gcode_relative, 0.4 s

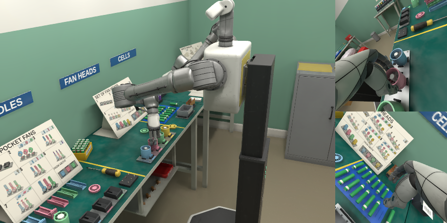R 573 -499 168, 0 0 -100, 96 26 1, 56, tips 13 15 134, 25 87 136, 7 87 136, -11 43 71. L 434 38 63, 0 -1 -100, 53 -85 1, 47, tips 13 -19 134, 25 -83 136, 7 -83 135, -11 -43 68. Base. Camera -235 1318 863, 37 -84 -40, -92 -39 -4

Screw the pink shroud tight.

T1 G91 G1 X0.0 Y0.0 Z0.0 A0.0 B0.0 C0.0 S56.3
T2 G91 G1 X1.0 Y0.3 Z-1.7 A-0.3 B-0.3 C-38.7 S32.5
T2 M100 (thumb) 0.3 -1.7 0.2
T2 M100 (index) 0.1 2.7 0.1
T2 M100 (middle) 0.0 2.8 -0.2
T2 M100 (ring) 0.0 -0.6 -4.5
